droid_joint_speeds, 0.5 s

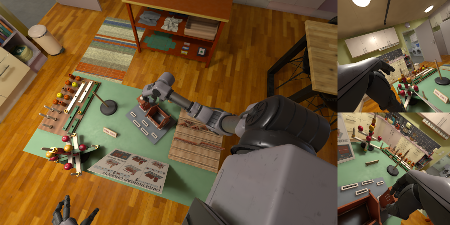R joints 4 16 94 31 -66 -23, 489 -320 208, -5 3 -100, 92 38 -4, 24, tips 15 27 124, 22 65 125, 5 66 125, -11 40 66, -27 38 59. L joints -29 6 140 13 -43 10, 394 238 394, 49 -28 -82, -87 -9 -49, 96, tips 15 12 123, 26 -105 124, 5 -106 125, -16 -106 122, -40 -102 103. Torso joints 714. Base. Head -59 69. Camera 189 -48 1001, 19 -31 -93, -85 -52 0

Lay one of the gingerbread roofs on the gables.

[-0.41, -0.15, 0.39, -0.66, 0.02, 0.83, 0.82, 0.000, 0.006, -0.001, -0.001, -0.002, -0.001, 0.000, 0.000, 0.000, 0.000, 0.000, 0.000, 0.000, 0.000, 0.000, 0.00, 0.00, 0.00, 0.00, 0.00, 0.00, 0.00, 0.000, 0.000, 0.000, 0.000, 0.000, 0.000, 0.000, 0.000, 0.000, 0.000, 0.000, 0.000, 0.000, 0.000, 0.000, 0.000, 0.000, 0.000, 0.000, 0.00, 0.00]
